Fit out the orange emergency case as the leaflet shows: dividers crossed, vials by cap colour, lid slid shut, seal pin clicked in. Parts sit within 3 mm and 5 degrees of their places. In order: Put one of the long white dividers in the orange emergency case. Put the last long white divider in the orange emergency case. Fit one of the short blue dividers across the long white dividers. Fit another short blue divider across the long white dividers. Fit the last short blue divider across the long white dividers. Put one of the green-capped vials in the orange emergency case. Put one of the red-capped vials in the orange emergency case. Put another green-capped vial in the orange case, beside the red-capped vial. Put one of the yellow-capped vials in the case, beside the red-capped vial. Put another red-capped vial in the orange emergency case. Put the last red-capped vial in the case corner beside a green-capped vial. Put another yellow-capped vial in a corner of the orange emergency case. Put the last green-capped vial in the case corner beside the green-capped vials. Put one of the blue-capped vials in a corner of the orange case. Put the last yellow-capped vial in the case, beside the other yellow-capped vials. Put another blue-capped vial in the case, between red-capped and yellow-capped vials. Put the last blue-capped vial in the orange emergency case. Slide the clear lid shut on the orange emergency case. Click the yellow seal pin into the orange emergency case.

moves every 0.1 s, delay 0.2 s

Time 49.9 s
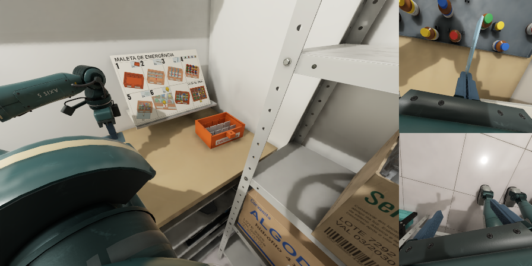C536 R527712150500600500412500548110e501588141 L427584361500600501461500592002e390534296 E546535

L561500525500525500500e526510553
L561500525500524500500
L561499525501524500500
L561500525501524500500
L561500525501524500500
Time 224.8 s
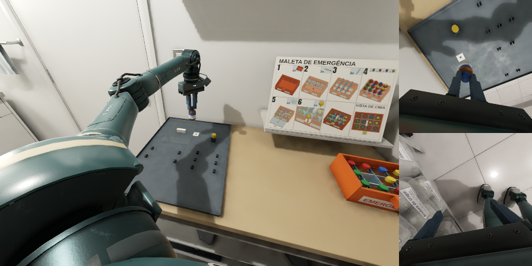C536 R527713150500600500412500548110e501588141 L493578411501600500420500440020e454538349 E546535

hold
L500501500
hold
B500500499
B496498492
B489494478
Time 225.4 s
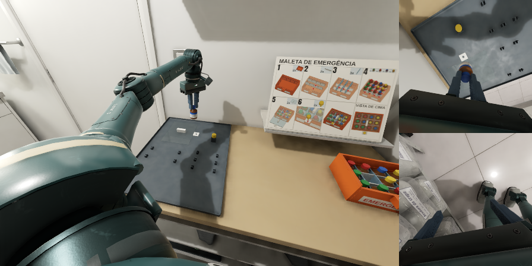C536 R527714150500600500412500548110e501589142 L493579412501600500420501440020e454539349 E546535

B481489461
B473486446
B468484436
B465482430
B464482428
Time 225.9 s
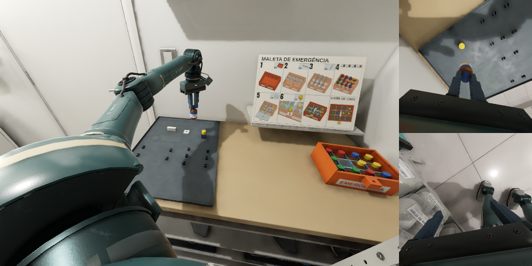C536 R527714150500600500412500548110e501589141 L493579412501600500420500440020e454539349 E546535

B465482429
B468484435
B473486445
B479490458
B487493473
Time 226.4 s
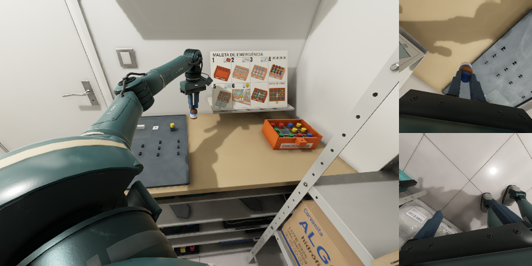C536 R527714150500600500412500548110e501589142 L493579412500600500420500440020e454539349 E546535

B495498488
B502503490
B506509480
B510514463
B513519449
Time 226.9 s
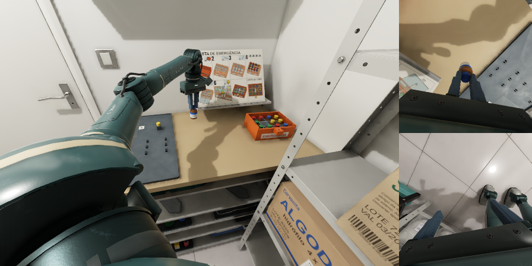C536 R527714150500600500412500548110e501589142 L493579412501600500420501440020e454539349 E546535

B516523439
B518527431
B520528426
B520529423
B520528425
